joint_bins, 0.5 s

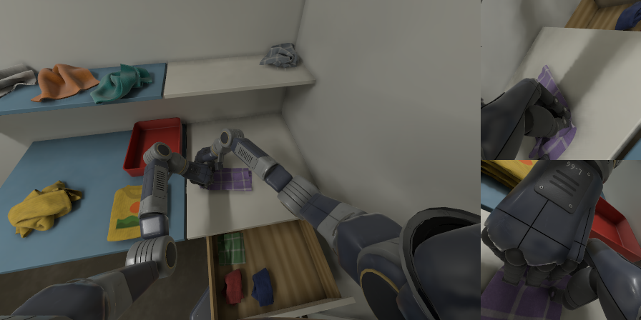R joints -4 49 -37 41 57 -59 -55, 587 51 776, 1 2 -100, 31 95 2, 31, tips 15 24 124, 21 70 125, 4 70 126, -12 70 121, -28 72 109. L joints -10 33 12 62 34 -97 -108, 508 60 781, 14 -9 -99, 31 95 -5, 0, tips 14 -40 125, 22 -49 125, 4 -48 125, -13 -47 122, -28 -49 109. Torso joints 586. Base. Head -10 52. Camera 113 -17 1440, 60 -10 -79, -17 -98 0

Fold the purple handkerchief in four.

126 129 129 122 129 131 125 84 127 128 128 128 128 128 128 128 128 128 128 128 128 128 128 128 129 128 127 128 128 128 0 128 128 128 128 128 128 128 128 128 128 128 128 128 128 128 128 128 128 128 128 128
